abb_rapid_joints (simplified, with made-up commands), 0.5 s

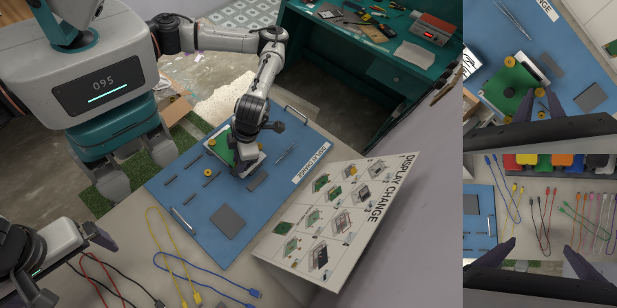R joints 110 47 -88 95 106 -105 51, 460 -241 1059, 0 0 -100, 0 -100 0, 128. L joints 91 50 -85 110 92 -95 122, 431 219 924, 0 0 -100, 88 -47 0, 31. Torso joints 327. Base. Camera 661 -81 1598, -35 39 -85, 65 76 8
T_ROB_R: MoveAbsJ [110.5,46.5,-87.8,94.9,105.9,-105.4,50.8], v10, fine, tool0;
T_ROB_R: g_MoveTo 128.0;
T_ROB_L: MoveAbsJ [91.0,50.4,-85.5,110.1,92.4,-94.8,121.8], v10, fine, tool0;
T_ROB_L: g_MoveTo 31.3;
Set_torso [327.3];
Set_base [0.0,0.0,0.0];

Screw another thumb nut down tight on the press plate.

T_ROB_R: MoveAbsJ [110.6,46.5,-87.8,94.8,106.0,-105.6,50.8], v10, fine, tool0;
T_ROB_L: MoveAbsJ [92.3,50.3,-86.8,110.0,93.1,-94.3,151.1], v20, fine, tool0;
T_ROB_L: g_MoveTo 15.3;
Set_torso [326.0];
Set_base [0.0,0.1,0.0];
